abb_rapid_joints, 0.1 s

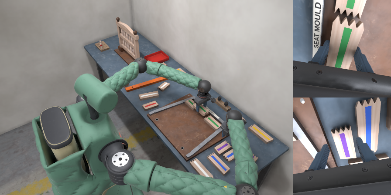R joints 89 49 -94 104 -93 85 -128, 782 -245 819, 0 0 -100, 5 -100 0, 63. L joints 84 32 -88 95 84 -89 -23, 815 64 813, 0 1 -100, -100 -5 0, 54. Torso joints 538. Camera -50 -843 2068, 32 66 -68, 88 -48 -6
T_ROB_R: MoveAbsJ [89.0,49.2,-94.2,103.7,-92.5,84.9,-128.3], vmax, fine, tool0;
T_ROB_R: g_MoveTo 62.7;
T_ROB_L: MoveAbsJ [84.2,31.6,-88.2,95.1,84.4,-89.3,-23.4], vmax, fine, tool0;
T_ROB_L: g_MoveTo 54.2;
Set_torso [538.3];

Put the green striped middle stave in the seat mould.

T_ROB_R: MoveAbsJ [89.0,49.1,-94.2,103.8,-92.5,84.9,-128.2], vmax, fine, tool0;
T_ROB_L: MoveAbsJ [84.1,30.9,-88.2,94.6,84.2,-89.0,-23.1], vmax, fine, tool0;
T_ROB_L: g_MoveTo 41.2;
